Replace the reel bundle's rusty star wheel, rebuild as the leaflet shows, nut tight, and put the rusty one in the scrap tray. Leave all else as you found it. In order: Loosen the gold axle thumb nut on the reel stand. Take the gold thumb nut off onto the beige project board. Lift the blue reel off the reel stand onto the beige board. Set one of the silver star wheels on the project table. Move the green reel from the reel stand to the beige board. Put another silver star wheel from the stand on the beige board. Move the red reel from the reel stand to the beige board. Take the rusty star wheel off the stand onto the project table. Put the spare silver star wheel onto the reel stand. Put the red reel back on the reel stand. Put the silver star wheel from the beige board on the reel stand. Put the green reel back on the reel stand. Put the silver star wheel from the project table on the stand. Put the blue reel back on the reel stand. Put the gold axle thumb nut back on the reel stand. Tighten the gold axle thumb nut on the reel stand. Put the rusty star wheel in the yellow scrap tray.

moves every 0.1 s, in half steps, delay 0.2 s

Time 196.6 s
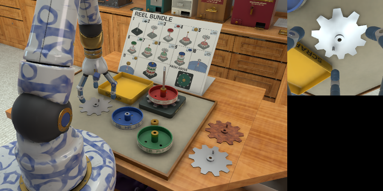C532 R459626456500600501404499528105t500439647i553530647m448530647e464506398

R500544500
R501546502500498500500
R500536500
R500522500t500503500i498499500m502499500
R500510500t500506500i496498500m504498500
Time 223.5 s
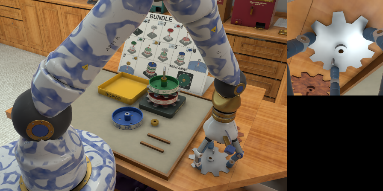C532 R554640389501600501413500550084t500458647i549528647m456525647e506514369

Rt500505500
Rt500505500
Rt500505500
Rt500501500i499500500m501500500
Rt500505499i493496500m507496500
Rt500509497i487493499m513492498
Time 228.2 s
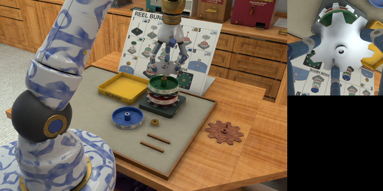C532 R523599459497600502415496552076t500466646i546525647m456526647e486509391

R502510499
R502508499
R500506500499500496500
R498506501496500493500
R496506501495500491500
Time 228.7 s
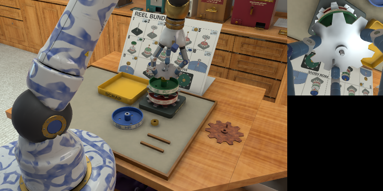C532 R523601459493600505415492552076t500467646i546526647m456527647e488510391

R497504503496500493500
R497502503496500495500
R498500501
hold
hold
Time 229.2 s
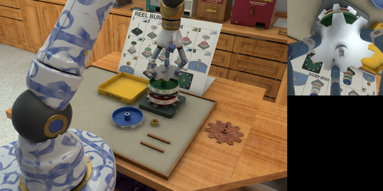C532 R523603460499600501415499552076t500466646i546526647m456527647e486510393

hold
R500512500
R500526500
R500528500
R499520498t500509497m516490497
Rt500501499i491496499m511493498
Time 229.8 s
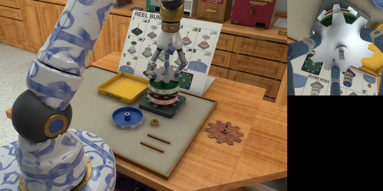C532 R523606459499600501415499552076t500466646i546526647m456527647e487511394

R500500500t500486501i499500500m501499500
R500496500t500477501i504504500m494503500
R500494500t500476501i505505500m493505500
R500494500t500486500i506505500m493505500
R500494500i503502500m497502500
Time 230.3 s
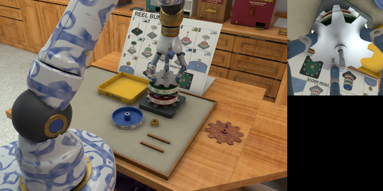C532 R523608459499600501415499552083t500455647i546525647m455525647e487512394

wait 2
R500498500
hold
R500498500
R500490500
R500478500t500498500i502501500m498501500
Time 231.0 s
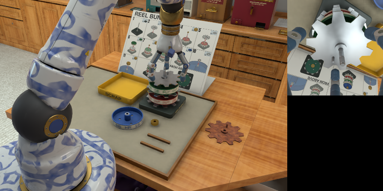C532 R523607459499600501415499552102t500441647i551530647m449530647e487511394

R497458497t500492500i507504500m493504500
R487446492500504500500t500489500i509505500m491505500
R462454474500510500500
R435474456500514500500
R414496442500520500500
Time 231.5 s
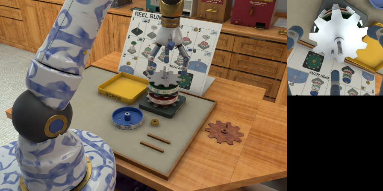C532 R522599459499600501415499553114t500435647i556533647m444533647e485509391

R403516435498524501500
R403534433498524501500
R406548438498522501500
R425568449499518503500
R446586463499512503500
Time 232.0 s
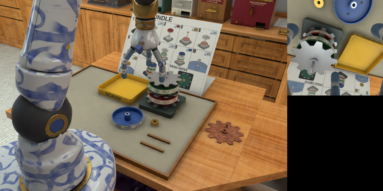C532 R500600444500600501426499567123t500430647i560535647m440535647e469498379

R472590479498506501500
R489584493498502501500
R497562499
R500540500
R499518498
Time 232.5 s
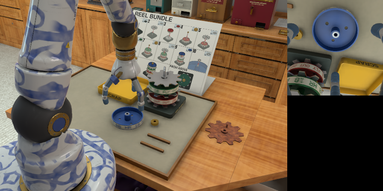C532 R488621436500600500433500574123t500430647i560535647m440535647e469500382

hold
hold
hold
R501514502
R501528502
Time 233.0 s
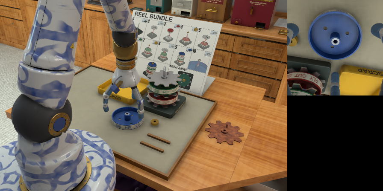C532 R488626436500600500433500574123t500430647i560535647m440535647e472501386

R501538502
R500540500
R500532500
R500520500t500504500i499499500m501499500
R500510500t500506500i497498500m503498500
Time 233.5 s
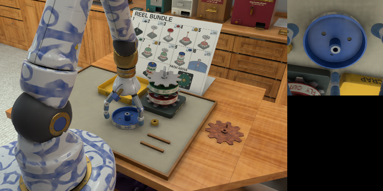C532 R488634436500600500433500574123t500430647i560535647m440535647e475504391

hold
Ri497498500m504498500
Ri497498500m504498500
Ri497498500
Rt500502500i497498500m504498500
Rt500503500i496498500m504498500
Rm504498500
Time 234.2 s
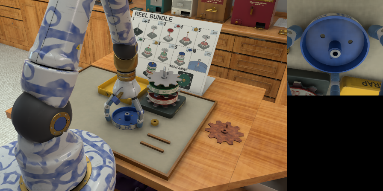C532 R488636436500600500433500574110t500436647i555531647m446531647e476506393

Rt500503500i496498500m504498500
Rt500500499i498499500m502499500
Rt500504500i494497500m506496500
Rt500507500i489494500m511493500
Rt500509501i488493500m512493500
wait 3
R500494500
R500484500
R500470500
R499448498
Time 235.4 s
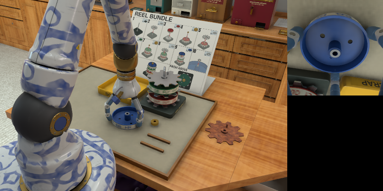C532 R488636436500600500433500574104t500439647i552530647m449529647e475506393

R500426500
R500406500
R503394501
R508394506
R519402513
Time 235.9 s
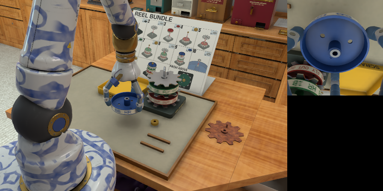C532 R488618436500600501433500574104t500439647i552530647m449529647e469499382

R540414531
R560426548
R575442558
R584454563
R586466565
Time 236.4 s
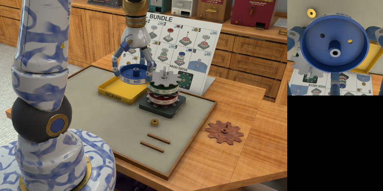C532 R497594444500600500433500574104t500439647i552530647m449529647e466497375

R584480563
R570500553
R550518538
R528528522
R511528509
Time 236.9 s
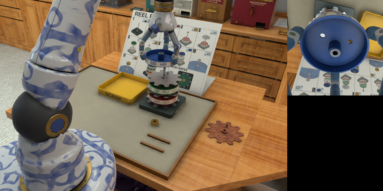C532 R517589459499600500433500574104t500439647i552530647m449529647e479505389

R503516501
hold
hold
hold
R500504500499502498500
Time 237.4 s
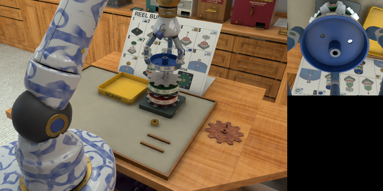C532 R520594461500600500433500574104t500439647i552530647m449529647e483508392

R500508500
R498510501
R500508500
R500508500
R500508500
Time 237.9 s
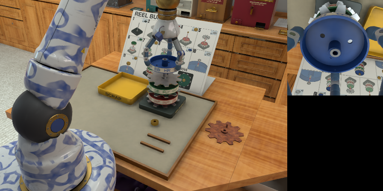C532 R520596461501600500434500575104t500439647i552530647m449529647e483508393

hold
hold
hold
R503502501497500503500
R503506503496500506500
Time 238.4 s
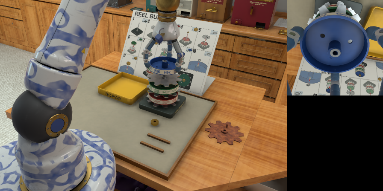C532 R520597461501600500434500575104t500439647i552530647m449529647e483509393

R503510503496500506500i489492500
R503508501497500503500
R503508501
R503510501
R500510500502502499500i487494501
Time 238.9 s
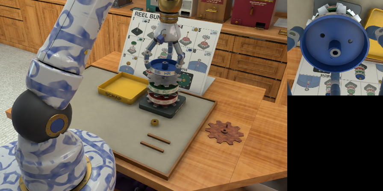C532 R520599461497600497434500575103t500439647i553529647m450529647e485511395

R499508498503502497500
R499506498504500494500
R497506499504498494500
R499504498503500497500
R499500498
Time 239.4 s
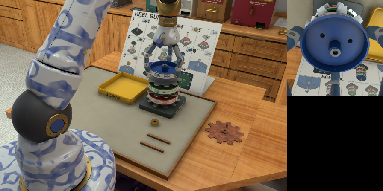C532 R520601461499600499434500575103t500439647i553529647m450529647e485511395

hold
hold
R500506500
R500514500
R499516498
R497512499t500506500i491495500m507495500
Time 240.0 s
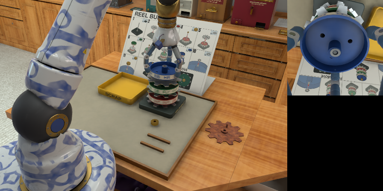C532 R520602461500600500434500575103t500439647i553529647m450529647e484510394

Rt500502500i497498500m503498500
Rt500499500i501500500m500501500
Rt500499500i501501500m499501500
Rt500498500i502501500m499501500
Rt500498500i502501500m498501500
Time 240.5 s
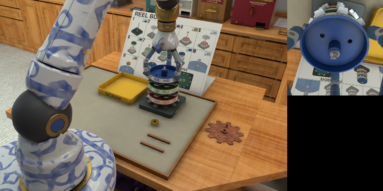C532 R520605461500600500434500575105t500438647i553530647m449530647e485511395

Rt500495500i505503500m494503500
Rt500495500i505504500m493504500
Ri503503500
hold
hold
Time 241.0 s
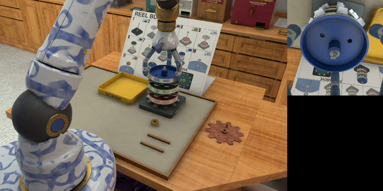C532 R520605461500600500434500575118t500432647i559533647m442533647e485511395

hold
hold
hold
R500498500
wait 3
R500488500
R500474500t500504500i499499500m502499500
R501452496500496500500t500510500i494496500m507496500
R498436486500490500500t500513500i491495500m510494500
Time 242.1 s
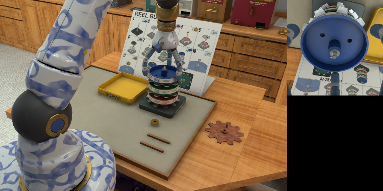C532 R520604461500600500434500575120t500431647i559534647m441534647e484510395

R490438463500474500500i491495500m510494500
R482456437500454500500i490495500m510494500
R476486411500436500500t500503500i491495500m510494500
R472514400501428502500t500503500i490494500m510494500
R472542402499430503500t500506500i490494500m510494500
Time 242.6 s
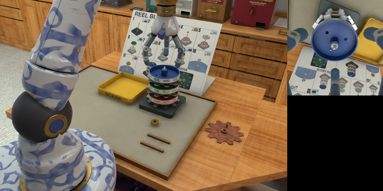C532 R518591454501600501421500561096t500444647i549528647m452528647e479504386

R476566413498436501500t500508500i490494500m510494500
R483592442498456501500t500508500i490494500m510494500
R490608470498478501500t500511500i489494500m511494500
R496606489498492501500t500512500i495497500m505498500
R499592496t500512500i495497500m505498500
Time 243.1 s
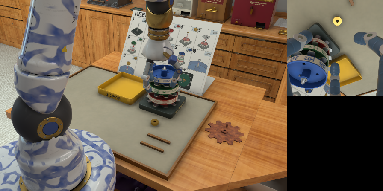C532 R512604431500600501400500509068t500453647i535520647m466519647e473498373

R500566500t500502499i497498499m502499499
R500542500t500504499i491495498m508495498
R500520500t500505500i498499500m501499500
Rt500505499i497498499m502498499
Rt500501500i502501501m497501501
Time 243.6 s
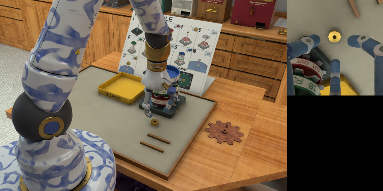C532 R511625430500600500400500505048t500464646i526515646m474515646e483504381

Rt500501500m498501501
R500502500
R501514502
R501530502e511512522
R503542501
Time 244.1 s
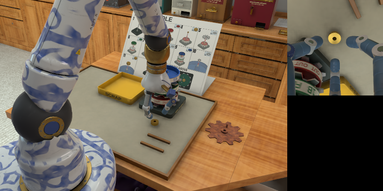C532 R511627430500600501400500506043t500469646i525514647m474515647e483504382

R500546500
R500536500
R500522500t500502500i497498500m503499500
R500512500t500505500i495497500m505497500
hold
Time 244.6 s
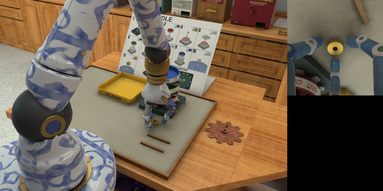C532 R511637430500600500400500506043t500470646i525515647m474515647e488508387

Rt500505500i495497500m505497500
Rt500505500i495497500m505497500
Ri495497500m505497500
Rt500505500i495497500m505497500
Rt500505500i495497499m505497499
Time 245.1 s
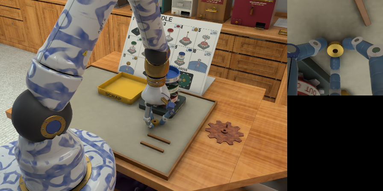C532 R511638430500600501400500506028t500477646i519511647m481511647e488509388

Ri499499499m505497499
Rt500501499i496498498m503498498
Rt500504498i492496496m507496497
Rt500505497i490495496m508496496
Ri491495497
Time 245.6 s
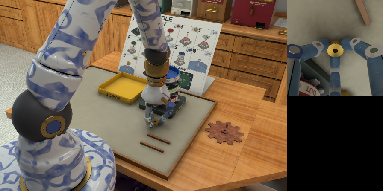C532 R511637430500600501400500506022t500480647i517509647m484509647e488509388

Ri492496497
hold
hold
R500498500
R500494500
R500486500
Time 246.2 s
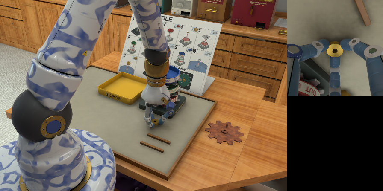C532 R511638430500600501400500506021t500481646i516509647m484509647e488509388

R500476500
R500456500
R500434500
R501408502500498500500
R502392506500492500500
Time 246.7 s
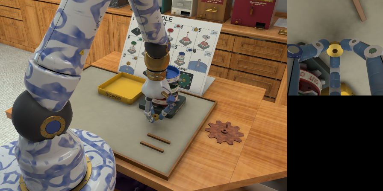C532 R511630430500600501400500506021t500481646i516509647m484509647e486506385

R507390523498474501500
R511398541499452503500
R518412557499434503500
R520424567498424501500
R521436571498418501500
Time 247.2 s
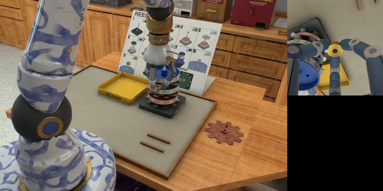C532 R513603436500600501402500481021t500481646i516509647m484509647e476499376

R521446571500418500500
R521460571500418500500
R520478567500422500500
R515508554500438500500e562540522
R509530535500460500500e571544506
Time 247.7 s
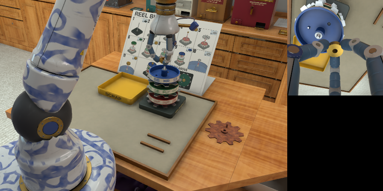C532 R518589454500600500440500420021t500481646i516509647m484509647e484504382

R507532517502480499500i492495496m508498497e550530499
R502524506
R498512501
R498504501
hold
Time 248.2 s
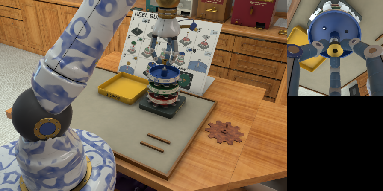C532 R520595460500600499462500407021t500481646i516509647m484509647e496512385

R500500500
hold
R502504499501500502500
R500510500e513506494
R500510500e515508493
R500508500e511508494
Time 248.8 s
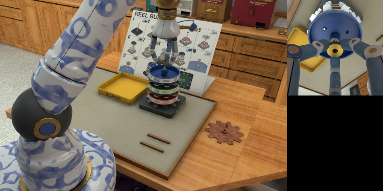C532 R520595461500600500462500407021t500481646i516509647m485509647e497513385

R500506500e507504496
R500506500m507496497
R500506500
hold
R500502500502500499500
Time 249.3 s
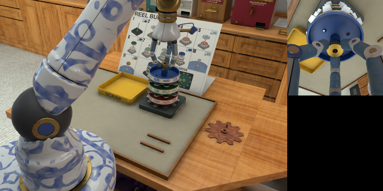C532 R520598461500600500462500407021t500481646i516509647m484509647e499514385

hold
hold
R500500500500546500500t500506498i490495495m509496496
R500500500500592500500t500507497i488494494m511495495
R500500500500612500500t500508497
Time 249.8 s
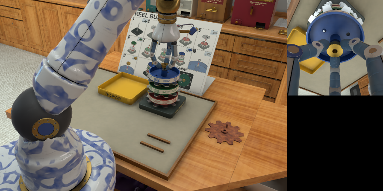C532 R520598461500600501462501407021t500481646i516509647m484509647e499514385

R500500500500612500500i488494494
R502500499500614500500
R502500499500614500500
R500500500500614500500m511494495
R499500498500614500500
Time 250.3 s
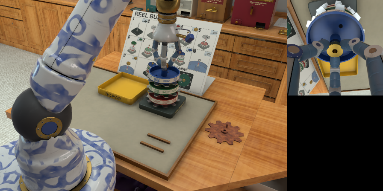C532 R520598461500600501403500476020t500481646i516508647m485509647e493511387

R499500498500614500500
R499500498500612500500
R499500498500612500500
R499500498500614500500
R499500498501614502500
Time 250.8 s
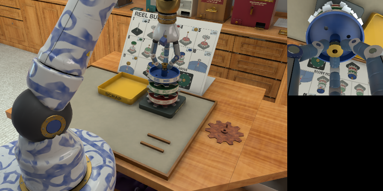C532 R520598461500600501430499572020t500481646i515509647m484508647e487509391

R499500498501614502500
R499498498498614501500
R500498500498612501500
R498500501500612500500
R497500499500614500500
